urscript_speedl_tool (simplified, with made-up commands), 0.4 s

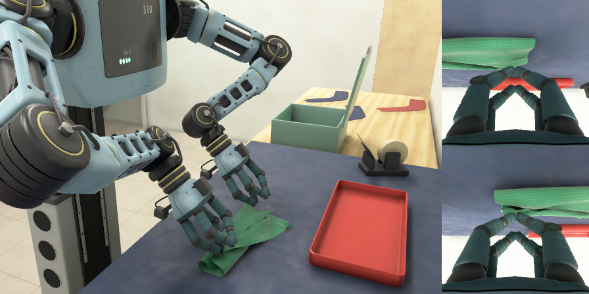R 7 430 637, 61 74 -27, 40 0 91, 0, tips 19 -5 130, 19 9 130, -19 5 131, -19 -4 132. L 90 431 825, 62 74 -27, 40 0 92, 0, tips 18 5 130, 19 -8 130, -19 -6 130, -19 6 131. Base. Camera 485, 0 35 94, 100 -1 0

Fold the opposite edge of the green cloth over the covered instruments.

right: speedl(in_tool([0.017, 0.001, -0.008, 0.00, -0.06, -0.01]), a=5)
right: rq_move(255)
right: set_thumb([0.000, 0.000, 0.000])
right: set_index([0.000, 0.000, 0.000])
right: set_middle([0.000, 0.000, 0.000])
right: set_ring([0.000, 0.000, 0.000])
left: speedl(in_tool([0.018, 0.001, -0.006, 0.00, -0.05, 0.00]), a=5)
left: rq_move(254)
left: set_thumb([0.000, -0.027, -0.017])
left: set_index([0.000, 0.038, -0.025])
left: set_middle([0.000, 0.036, -0.028])
left: set_ring([0.000, -0.037, -0.028])
set_base([0.000, 0.000, 0.000])
